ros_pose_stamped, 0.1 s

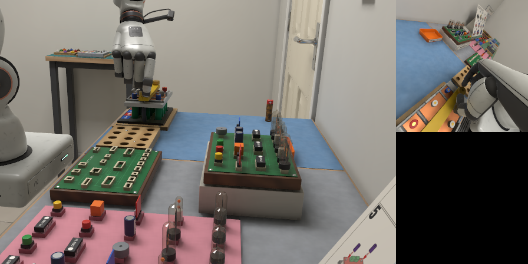R 375 202 88, 0 0 -100, 31 -95 0, 15, tips 25 42 155, 24 92 157, 9 63 90, -14 60 80, -31 58 73. Base. Camera 610 -862 338, -8 95 -31, 100 9 4
pose: {position: {x: 0.3751, y: 0.2022, z: 0.0876}, orientation: {x: -0.987, y: -0.159, z: -0.002, w: 0.000}}
gripper: {position: 0.0146}
thumb: {thumb_x: 0.0246, thumb_y: 0.0416, thumb_z: 0.1546}
index: {index_x: 0.0244, index_y: 0.0917, index_z: 0.1571}
middle: {middle_x: 0.0088, middle_y: 0.0633, middle_z: 0.0900}
ring: {ring_x: -0.0142, ring_y: 0.0605, ring_z: 0.0802}
little: {little_x: -0.0313, little_y: 0.0584, little_z: 0.0729}
base: {forward: 0.0000, left: 0.0000, turn_left: 0.000}

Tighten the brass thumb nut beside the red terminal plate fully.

pose: {position: {x: 0.3750, y: 0.2023, z: 0.0888}, orientation: {x: -0.987, y: -0.162, z: -0.001, w: 0.000}}
gripper: {position: 0.0133}
thumb: {thumb_x: 0.0249, thumb_y: 0.0421, thumb_z: 0.1545}
index: {index_x: 0.0244, index_y: 0.0921, index_z: 0.1561}
middle: {middle_x: 0.0088, middle_y: 0.0608, middle_z: 0.1004}
ring: {ring_x: -0.0142, ring_y: 0.0583, ring_z: 0.0869}
little: {little_x: -0.0307, little_y: 0.0563, little_z: 0.0792}
